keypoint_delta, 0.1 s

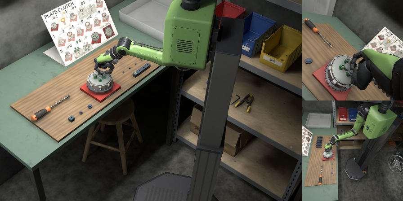R -183 1353 1615, 0 100 0, -90 0 44, 0, tips 11 37 107, 25 54 109, 6 43 70, -10 42 62. Base. Camera 2317, 3 69 73, 100 -4 0

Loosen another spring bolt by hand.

R500500499500501501500501502t497498499i504502499m500500499r500500500 B500500500
